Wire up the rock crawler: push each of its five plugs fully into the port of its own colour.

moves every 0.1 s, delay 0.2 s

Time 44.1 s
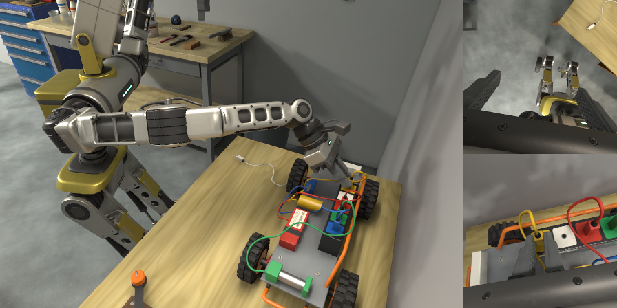C537 R572625386563570467454500411026e470578380 L477558516500600500494500400110e424535553

R499498501
R493492504501500502500
R485484509503501504500
R475478516505501508500
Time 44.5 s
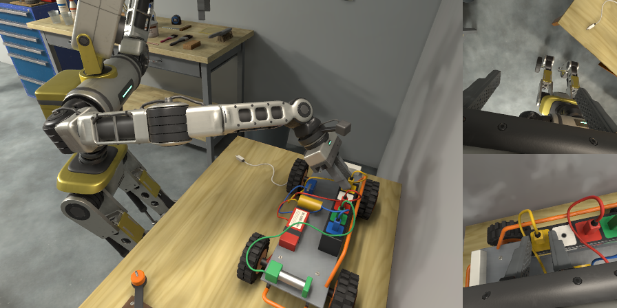C537 R571624386562571467454500411026e470578380 L477558516500600500493500400110e424535553

R468478524506502512500
R467487531508503514500
R468497536509504515500
R469504538509504516500
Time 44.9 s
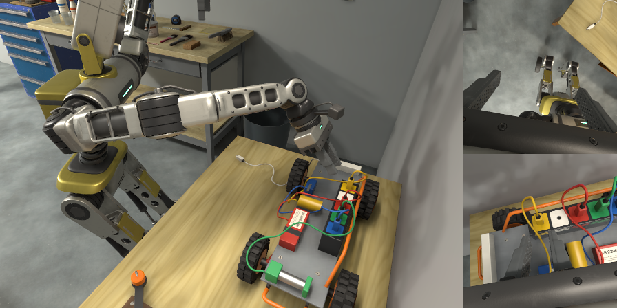C537 R562616393553579471452500412026e467571379 L477558516500600500493500400110e424535553

R470505538510504516500
R470506537510504516500
R470506537510505515500
R470506537510505515500
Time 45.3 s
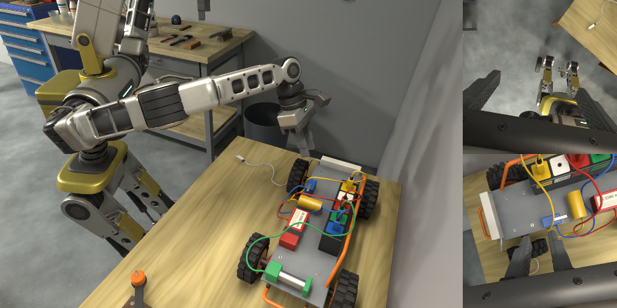C537 R549616407535591479448500415026e468569384 L477558516500600500493500400110e424535553

R471506537510504515500
R472508535511504515500
R473510534511504514500
R474513531511505514500
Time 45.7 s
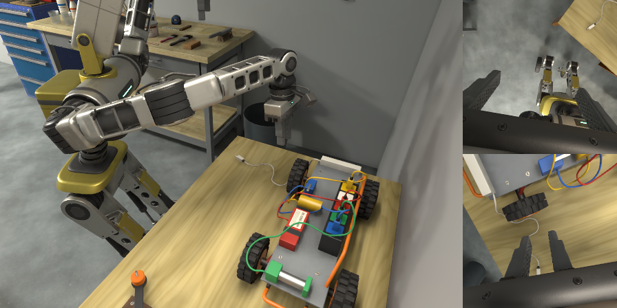C537 R536618422512599491442500418026e470570389 L477558516500600500493500400110e424535553

R475516530512505514500e505511502
R477519529512504514500
R479521528512504514500
R480525526512504514500
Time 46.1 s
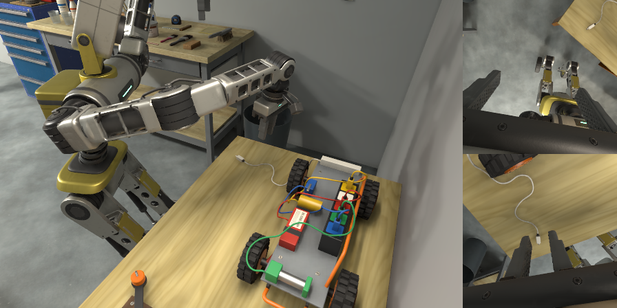C537 R523624438488599510436500423026e472575390 L477558516500600500493500400110e424535553

R482528523513504513500
R484530521513504513500
R485532520513504512500
R487535519513504512500
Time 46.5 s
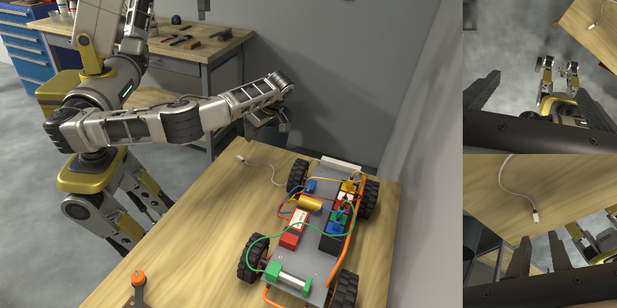C537 R514634450469591528432500427026e474585390 L477558516500600500493500400110e424535553

R489535516512503511500
R492530512510502509500
R494522508507502507500
R497512504
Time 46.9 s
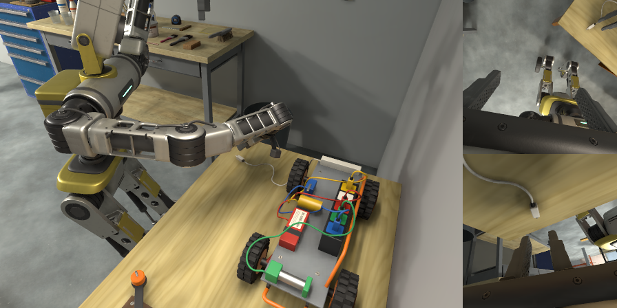C537 R508649458456577546428500431026e475599390 L477558516500600500493500400110e424535553

R499504502501501501500
R500500500
hold
hold
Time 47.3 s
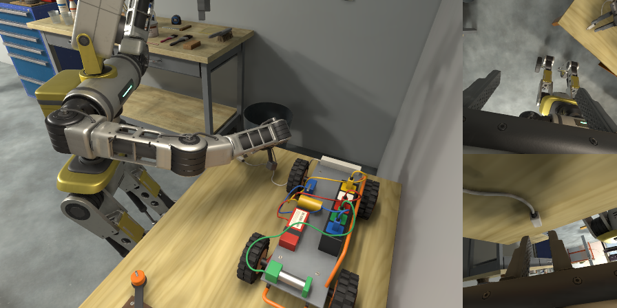C537 R507655460452571552426500432026e475605390 L477558516500600500493500400110e424535553

hold
R500509500
R501518500
R501519501
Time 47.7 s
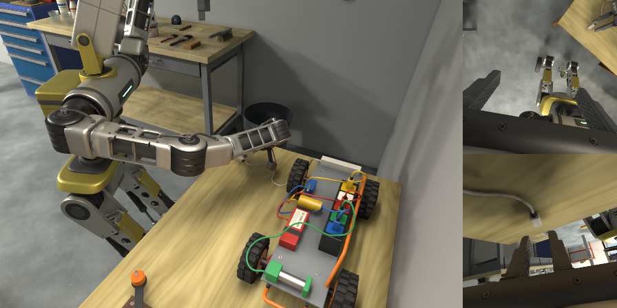C537 R507655460452571552426500432026e475605390 L477558516500600500493500400110e424535553

R500513500
R500507500
hold
hold
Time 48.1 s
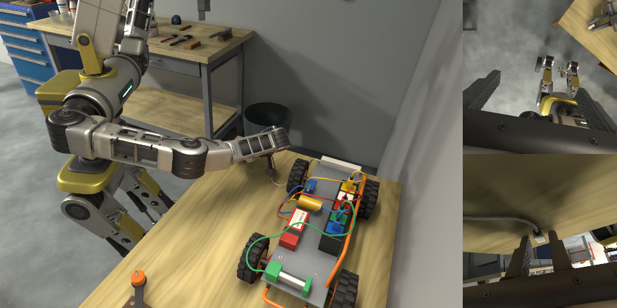C537 R507662460452571552426500432026e474609392 L477558516500600500493500400110e424535553

R500499500500500500474
hold
R500500500
hold
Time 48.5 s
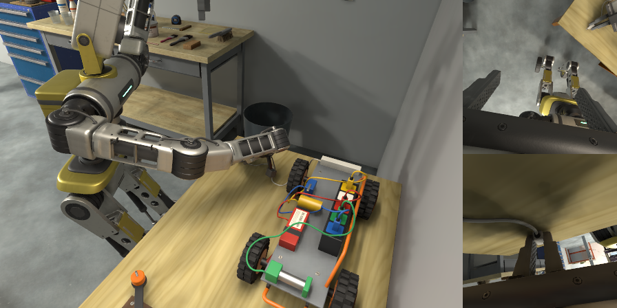C537 R507662460452571552426500432012e474609392 L477558516500600500493500400110e424535553

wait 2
R502489497497499497500
R505477494494498494500
R508464490490497491500e502463496
R510457487488496489500
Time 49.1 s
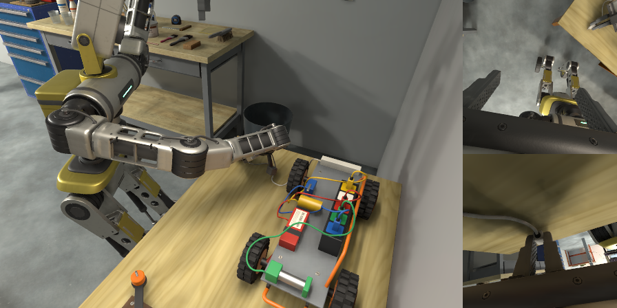C537 R507659459454573550427500432012e475608392 L477558516500600500493500400110e424535553

R512453486487496487500
R514454484487496487500
R518455482487496487500
R520456482487496487500
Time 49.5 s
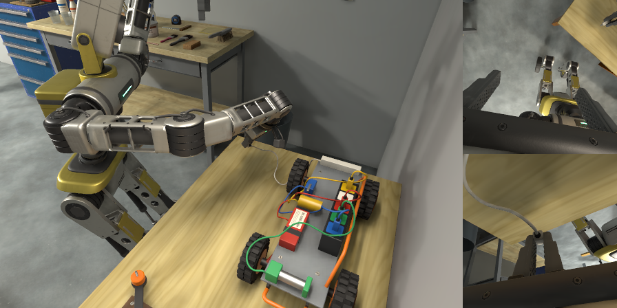C537 R511643455464586535430500428012e475591390 L477558516500600500493500400110e424535553

R523457480488496486500
R525459478488496486500
R528460476488496486500
R531461475488495486500
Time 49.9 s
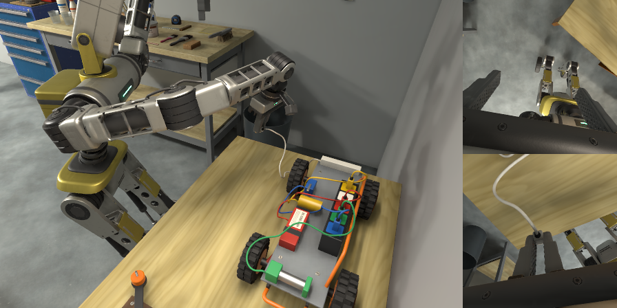C537 R520624447481597517435500424012e473577394 L477558516500600500493500400110e424535553

R534463474488495486500
R536465473488496485500
R536469471489496485500
R533473470490496486500
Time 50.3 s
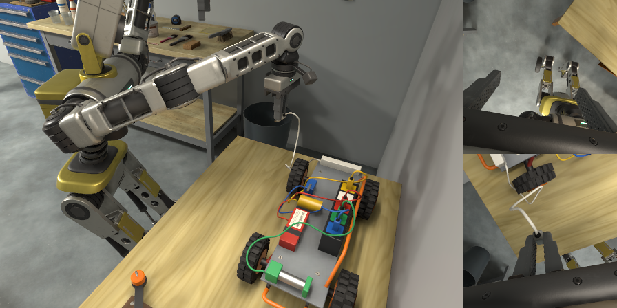C537 R535605434504600497440500420012e471568404 L477558516500600500493500400110e424535553

R530480467490496486500e499504521
R528487464491496486500e501496488
R525493460492497487500e499490461
R520501459493497488500e497488448
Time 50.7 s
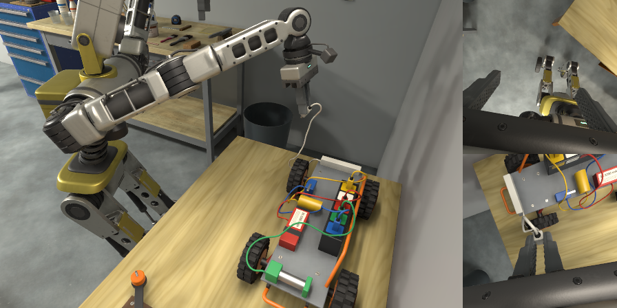C537 R547595423523596484445500417012e469568416 L477558516500600500494500400110e424535553

R517508460493497489500
R514513457494497489500
R512518453494497489500
R511523453494497490500
